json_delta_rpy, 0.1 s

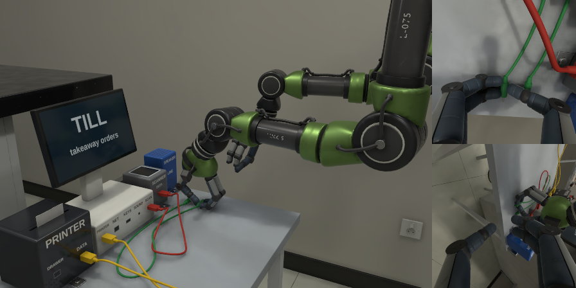R 507 233 72, -12 72 -68, -36 61 71, 25, tips 0 -22 145, 12 20 147, -12 20 147. L 467 369 0, 3 -3 -100, 87 50 1, 6, tips 0 13 129, 12 -10 131, -12 -10 131. Base. Camera -315 824 461, 80 -51 -31, -54 -84 0

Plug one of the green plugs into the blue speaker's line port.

{"left": {"grip": 0.00, "thumb": {"thumb_x": 0.0, "thumb_y": -3.0, "thumb_z": -1.8}, "index": {"index_x": 0.0, "index_y": 1.5, "index_z": -1.3}, "middle": {"middle_x": 0.0, "middle_y": 1.9, "middle_z": -1.2}}}
